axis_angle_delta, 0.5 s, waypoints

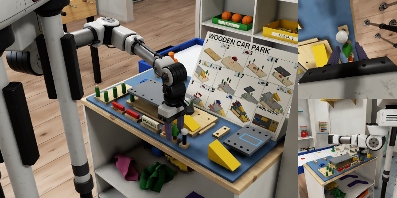R 349 -412 46, -1 0 -100, -81 59 1, 46. Base. Camera -668 -538 757, 85 18 -49, 18 -98 -4

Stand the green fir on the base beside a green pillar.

position: 0.0 0.0 0.1; rotation: -0.82 -0.52 0.23 0.1; gripper: 0.0
